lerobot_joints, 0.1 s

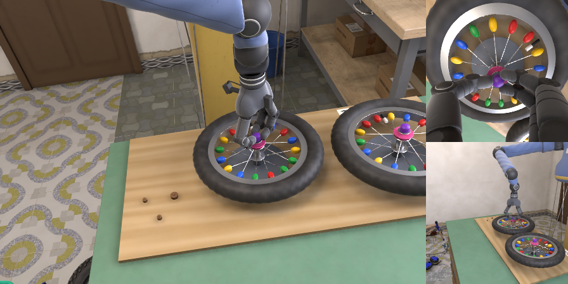R joints 81 32 -109 108 -69 -15 36, 647 -112 118, 1 1 -100, -62 79 0, 11, tips 0 -18 158, 15 15 160, -15 15 160. Torso joints 878. Camera 1359 -313 789, -74 9 -67, 22 97 -11
{"j1.pos": 80.8, "j2.pos": 31.8, "j3.pos": -109.2, "j4.pos": 107.7, "j5.pos": -68.9, "j6.pos": -15.2, "j7.pos": 36.3, "grip.pos": 7, "thumb_x.pos": 0.0, "thumb_y.pos": -18.4, "thumb_z.pos": 157.9, "index_x.pos": 15.2, "index_y.pos": 14.6, "index_z.pos": 160.5, "middle_x.pos": -15.2, "middle_y.pos": 14.7, "middle_z.pos": 159.7, "t1.pos": 878.4}

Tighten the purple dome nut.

{"j1.pos": 79.0, "j2.pos": 32.4, "j3.pos": -106.7, "j4.pos": 107.8, "j5.pos": -70.8, "j6.pos": -16.3, "j7.pos": 62.0, "grip.pos": 0, "thumb_x.pos": 0.0, "thumb_y.pos": -14.4, "thumb_z.pos": 155.9, "index_x.pos": 15.2, "index_y.pos": 11.7, "index_z.pos": 158.4, "middle_x.pos": -15.2, "middle_y.pos": 13.4, "middle_z.pos": 159.2, "t1.pos": 878.6}
